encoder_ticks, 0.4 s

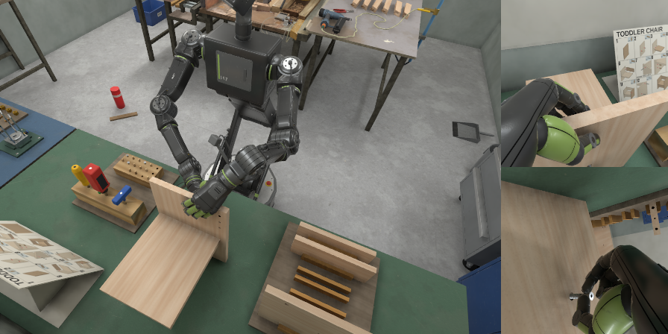R joints 62 2 -87 55 -83 -16 19, 672 148 949, 88 28 38, -4 85 -53, 0, tips 18 36 105, 19 55 107, 6 44 67, -10 42 60, -21 40 54. L joints 68 19 -20 61 56 -75 24, 692 157 1088, 4 -62 -79, -100 1 -7, 11, tips 18 -33 124, 22 -59 125, 6 -59 125, -13 -59 121, -27 -58 110. Torso joints 413. Base. Camera 1030 462 1778, -60 -23 -77, -41 91 6
2755,2072,1053,2675,1103,1866,2269,0,18,36,105,19,55,107,6,44,67,-10,42,60,-21,40,54,2827,2267,1816,2742,2685,1193,2325,11,18,-33,124,22,-59,125,6,-59,125,-13,-59,121,-27,-58,110,413,0,0,2048

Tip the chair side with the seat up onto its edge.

2758,2069,1049,2666,1091,1866,2288,0,18,37,105,19,54,106,6,44,67,-10,42,60,-21,40,55,2810,2266,1811,2743,2672,1199,2338,0,23,-83,92,19,-31,110,5,-45,118,-12,-52,119,-26,-54,108,412,0,0,2048
